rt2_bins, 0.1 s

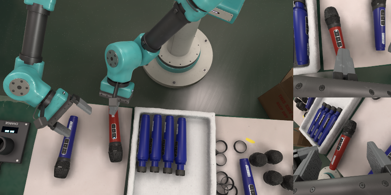R 841 -81 920, 8 83 -55, 87 -33 -37, 92. L 750 -5 890, 64 11 -76, 17 -99 1, 0. Camera 893 179 1664, -28 -13 -95, -45 89 1

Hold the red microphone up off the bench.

0 128 128 128 128 128 128 6 128 127 127 129 127 131 146
